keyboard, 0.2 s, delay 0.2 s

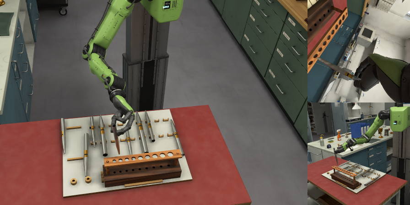R -79 962 861, -38 21 -90, 91 -8 -40, 9, tips 15 34 124, 23 57 125, 7 58 125, -10 36 63. Base. Camera 2167, 4 68 73, 100 -6 0

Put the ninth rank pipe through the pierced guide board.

> a3 f3 s3 k1 j1 x9
